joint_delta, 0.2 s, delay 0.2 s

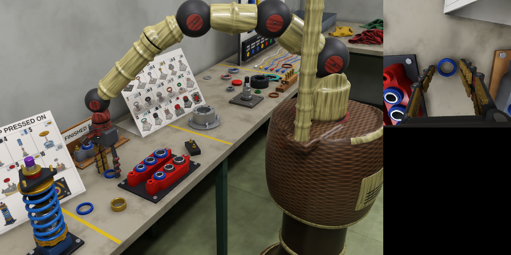R joints -51 54 22 57 0 47 126, 506 579 22, 0 0 -100, 97 25 0, 61. Torso joints 258. Base. Camera -576 1043 799, 69 -54 -48, -64 -77 -5

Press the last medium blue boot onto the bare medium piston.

R500509482511500499500479 B500500500
